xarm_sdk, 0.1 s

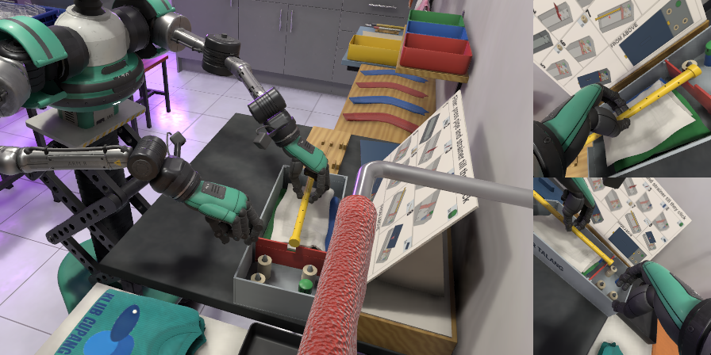R 631 -290 132, 18 8 -98, 91 37 20, 28, tips 15 25 125, 23 68 125, 6 68 125, -10 40 66, -21 39 60. L 685 -64 99, 0 -1 -100, -98 -18 0, 10, tips 15 -35 124, 23 -61 125, 5 -60 125, -10 -43 56, -22 -42 51. Base. Camera 909 -796 664, -33 75 -57, 90 43 4
right.set_servo_cartesian([630.8, -289.7, 132.4, 168.6, -0.2, 112.5])
right.set_gripper_position(245)
right.move_thumb(15.1, 25.3, 124.6)
right.move_index(23.4, 68.1, 125.5)
right.move_middle(6.4, 67.9, 125.4)
right.move_ring(-9.7, 40.3, 65.9)
right.move_little(-21.1, 38.8, 59.7)
left.set_servo_cartesian([685.1, -64.4, 99.4, -180.0, -0.3, -79.4])
left.set_gripper_position(91)
left.move_thumb(15.1, -35.2, 124.2)
left.move_index(23.2, -60.7, 125.2)
left.move_middle(5.3, -60.3, 125.0)
left.move_ring(-9.7, -43.3, 55.6)
left.move_little(-22.0, -41.5, 50.8)
base.move(0.0, 0.0, 0.0)

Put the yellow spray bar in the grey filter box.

right.set_servo_cartesian([630.7, -289.7, 132.4, 168.6, -0.1, 112.5])
right.move_thumb(14.4, 25.4, 123.9)
right.move_index(23.4, 67.9, 125.4)
right.move_middle(6.5, 68.7, 125.6)
right.move_ring(-9.8, 40.4, 65.5)
right.move_little(-20.9, 39.4, 59.6)
left.set_servo_cartesian([685.3, -64.5, 97.5, -180.0, -0.3, -79.4])
left.set_gripper_position(0)
left.move_thumb(15.2, -56.2, 116.2)
left.move_index(22.2, -48.8, 121.2)
left.move_middle(5.1, -49.0, 120.0)
left.move_ring(-9.8, -43.5, 55.5)
left.move_little(-21.6, -41.5, 50.8)
base.move(-0.1, 0.1, 0.0)
